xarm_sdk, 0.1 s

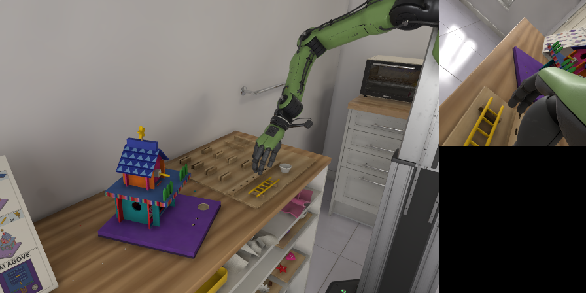R 322 -452 968, 10 -12 -99, 99 -2 10, 62, tips 15 8 124, 24 86 126, 6 86 125, -10 40 66. Base. Camera 1178 -24 1439, -75 -54 -39, -59 81 3
arm.set_servo_cartesian([322.2, -451.7, 967.7, 174.2, 6.7, 88.3])
arm.set_gripper_position(553)
arm.move_thumb(14.8, 8.4, 124.4)
arm.move_index(23.5, 85.7, 125.5)
arm.move_middle(6.1, 86.0, 125.4)
arm.move_ring(-10.2, 40.3, 66.4)
base.move(0.0, 0.0, 0.0)

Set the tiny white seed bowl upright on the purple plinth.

arm.set_servo_cartesian([322.6, -451.8, 967.6, 174.2, 6.7, 88.3])
arm.set_gripper_position(551)
arm.move_thumb(14.8, 8.5, 124.3)
arm.move_index(23.5, 85.5, 125.5)
arm.move_ring(-10.2, 40.4, 66.5)
base.move(-44.7, 0.0, 0.1)
